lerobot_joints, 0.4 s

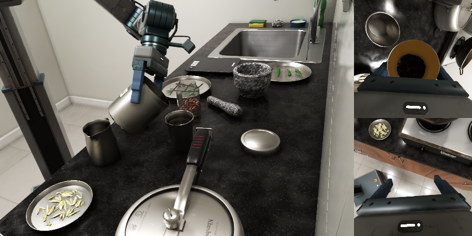R joints 39 13 77 40 -102 117, 719 -253 226, 22 47 -86, 93 -36 4, 110. L joints 10 40 98 63 -77 -122, 584 403 165, 42 -41 -81, 66 -48 58, 99. Torso joints 920. Camera 1198 309 472, -83 23 -51, 32 94 -11
{"right_j1.pos": 39.4, "right_j2.pos": 12.6, "right_j3.pos": 76.8, "right_j4.pos": 40.4, "right_j5.pos": -102.0, "right_j6.pos": 117.2, "right_grip.pos": 100, "left_j1.pos": 9.8, "left_j2.pos": 40.3, "left_j3.pos": 97.6, "left_j4.pos": 63.4, "left_j5.pos": -77.4, "left_j6.pos": -122.2, "left_grip.pos": 90, "t1.pos": 919.5}

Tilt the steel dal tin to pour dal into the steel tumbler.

{"right_j1.pos": 39.4, "right_j2.pos": 12.6, "right_j3.pos": 76.9, "right_j4.pos": 40.4, "right_j5.pos": -102.1, "right_j6.pos": 117.2, "right_grip.pos": 100, "left_j1.pos": 9.8, "left_j2.pos": 40.4, "left_j3.pos": 97.7, "left_j4.pos": 63.7, "left_j5.pos": -77.3, "left_j6.pos": -122.1, "left_grip.pos": 81, "t1.pos": 919.6}
